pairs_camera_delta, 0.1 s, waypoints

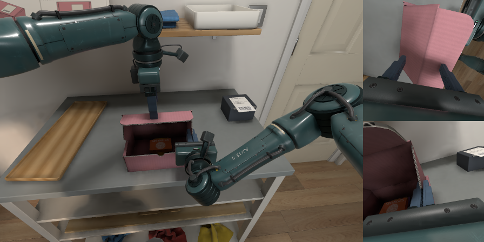R 30 40 559, -8 -52 85, 100 -3 8, 2. L -78 -43 486, 0 79 62, 11 61 -78, 77. Base. Head -8 38. Camera 1300, 0 -79 -62

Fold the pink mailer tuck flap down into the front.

R: position x=-1 y=-2 z=-1 rotation rx=-0.8 ry=+0.0 rz=-0.1 grip=-2 | L: position x=+0 y=+12 z=+9 rotation rx=+1.4 ry=-0.1 rz=+0.2 grip=-2 | base forward=+0 left=+0 turn_left=+0.0 | head pan=+0.6 tilt=+0.0
